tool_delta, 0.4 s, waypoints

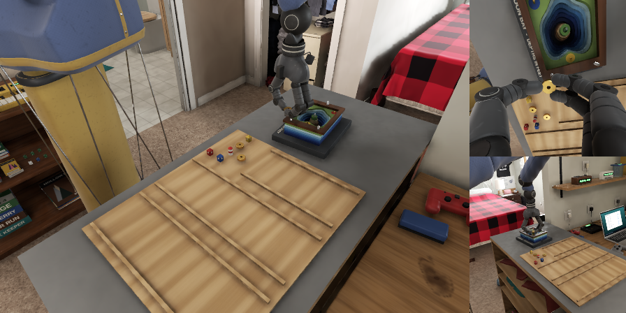R 142 472 794, -1 100 1, 57 1 -82, 12, tips 0 -20 158, 15 15 160, -15 15 160. Camera 1438, -2 63 78, 100 4 0

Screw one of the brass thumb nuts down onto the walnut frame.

R510506508499501488488t500503499i500496498m500496498
